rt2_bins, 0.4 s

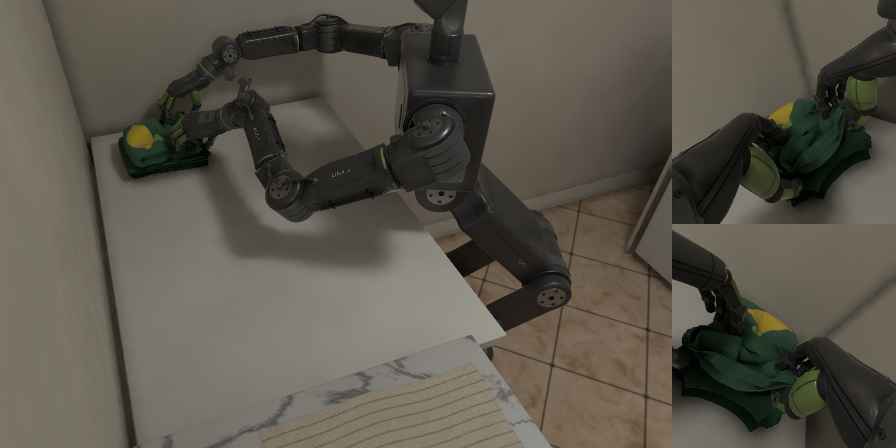R 667 -220 65, 20 16 -97, 87 43 25, 33, tips 16 30 122, 21 74 125, 4 82 125, -12 79 121, -28 81 109. L 612 -117 67, 37 -25 -89, -92 -17 -34, 54, tips 15 -11 124, 21 -79 125, 4 -80 125, -12 -78 121, -28 -80 109. Base. Camera 206 1134 899, 2 -75 -66, -100 -4 2

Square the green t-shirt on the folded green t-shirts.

0 124 126 128 121 141 128 192 127 122 131 128 128 128 128 125 128 128 122 128 128 123 128 123 126 128 122 140 128 127 128 128 128 128 127 128 128 128 128 128 124 128 128 124 128 128 128 128
